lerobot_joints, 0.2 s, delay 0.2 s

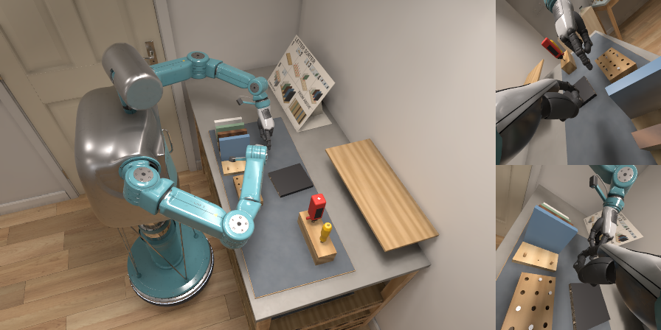R joints 77 39 -78 109 73 -56 8, 464 -55 149, -3 5 -100, 49 87 3, 0, tips 33 78 94, 29 110 121, 5 40 64. L joints 85 33 -85 78 103 -57 -41, 547 98 134, 0 1 -100, -20 98 1, 0, tips 33 -78 95, 29 -110 121, 6 -40 64. Torso joints 323. Base. Camera 207 -889 1219, 16 61 -78, 97 -26 0
{"right_j1.pos": 77.2, "right_j2.pos": 39.3, "right_j3.pos": -77.8, "right_j4.pos": 109.1, "right_j5.pos": 73.2, "right_j6.pos": -55.8, "right_j7.pos": 8.5, "right_grip.pos": 0, "right_thumb_x.pos": 32.7, "right_thumb_y.pos": 78.0, "right_thumb_z.pos": 94.4, "right_index_x.pos": 28.5, "right_index_y.pos": 110.2, "right_index_z.pos": 120.9, "right_middle_x.pos": 5.3, "right_middle_y.pos": 40.2, "right_middle_z.pos": 63.9, "left_j1.pos": 84.7, "left_j2.pos": 32.5, "left_j3.pos": -84.6, "left_j4.pos": 77.9, "left_j5.pos": 103.3, "left_j6.pos": -57.2, "left_j7.pos": -40.9, "left_grip.pos": 0, "left_thumb_x.pos": 32.5, "left_thumb_y.pos": -77.9, "left_thumb_z.pos": 94.8, "left_index_x.pos": 28.8, "left_index_y.pos": -109.5, "left_index_z.pos": 121.1, "left_middle_x.pos": 5.7, "left_middle_y.pos": -40.4, "left_middle_z.pos": 63.8, "t1.pos": 323.0, "forward.pos": 0.0, "left.pos": 0.0, "turn_left.pos": 0.0}

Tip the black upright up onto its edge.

{"right_j1.pos": 74.2, "right_j2.pos": 44.2, "right_j3.pos": -77.8, "right_j4.pos": 101.4, "right_j5.pos": 70.6, "right_j6.pos": -50.8, "right_j7.pos": 11.8, "right_grip.pos": 0, "right_thumb_x.pos": 32.6, "right_thumb_y.pos": 78.1, "right_thumb_z.pos": 94.4, "right_index_x.pos": 28.5, "right_index_y.pos": 110.5, "right_index_z.pos": 121.0, "right_middle_x.pos": 5.3, "right_middle_y.pos": 40.2, "right_middle_z.pos": 63.8, "left_j1.pos": 82.6, "left_j2.pos": 26.2, "left_j3.pos": -87.7, "left_j4.pos": 68.6, "left_j5.pos": 94.6, "left_j6.pos": -47.6, "left_j7.pos": -25.4, "left_grip.pos": 0, "left_thumb_x.pos": 32.8, "left_thumb_y.pos": -78.1, "left_thumb_z.pos": 95.1, "left_index_x.pos": 28.8, "left_index_y.pos": -109.6, "left_index_z.pos": 121.1, "left_middle_x.pos": 5.7, "left_middle_y.pos": -39.5, "left_middle_z.pos": 64.3, "t1.pos": 324.1, "forward.pos": 0.0, "left.pos": 0.1, "turn_left.pos": 0.0}
